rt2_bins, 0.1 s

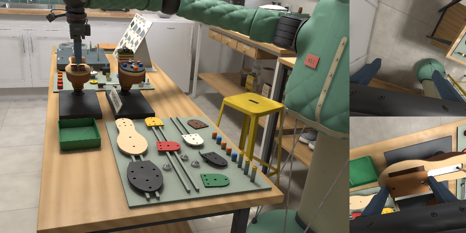R 895 -426 1012, 0 0 -100, -16 -99 0, 85. L 564 563 1156, 0 0 -100, 0 -100 0, 110. Base. Camera 1142 788 1306, -44 -81 -39, -89 45 7

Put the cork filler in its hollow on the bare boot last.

0 128 128 128 128 128 128 72 128 128 128 128 128 128 0 128 128 128
